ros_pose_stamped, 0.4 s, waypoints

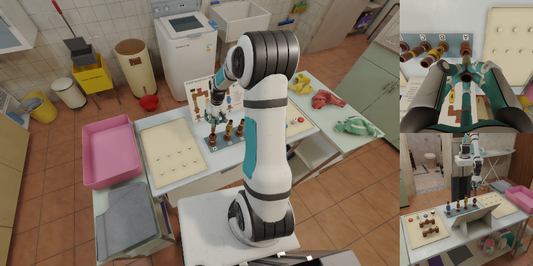R 572 -26 243, 0 0 -100, 69 73 0, 18, tips 0 -18 146, 17 -6 146, 10 13 146, -10 13 146, -16 -6 146. Base. Camera 13 172 978, 56 -12 -82, -20 -98 0
pose: {position: {x: 0.5717, y: -0.0255, z: 0.2427}, orientation: {x: -0.370, y: -0.929, z: -0.002, w: 0.000}}
gripper: {position: 0.0184}
thumb: {thumb_x: 0.0000, thumb_y: -0.0182, thumb_z: 0.1457}
index: {index_x: 0.0172, index_y: -0.0057, index_z: 0.1458}
middle: {middle_x: 0.0101, middle_y: 0.0135, middle_z: 0.1458}
ring: {ring_x: -0.0096, ring_y: 0.0134, ring_z: 0.1461}
little: {little_x: -0.0160, little_y: -0.0056, little_z: 0.1458}
base: {forward: 0.0000, left: 0.0000, turn_left: 0.000}

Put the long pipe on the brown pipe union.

pose: {position: {x: 0.5719, y: -0.0277, z: 0.2318}, orientation: {x: -0.370, y: -0.929, z: 0.000, w: -0.001}}
gripper: {position: 0.0034}
thumb: {thumb_x: 0.0000, thumb_y: -0.0041, thumb_z: 0.1382}
index: {index_x: -0.0027, index_y: -0.0012, index_z: 0.1338}
middle: {middle_x: -0.0017, middle_y: -0.0028, middle_z: 0.1334}
ring: {ring_x: 0.0027, ring_y: -0.0032, ring_z: 0.1336}
little: {little_x: 0.0032, little_y: 0.0010, little_z: 0.1334}
base: {forward: -0.0002, left: -0.0002, turn_left: 0.000}
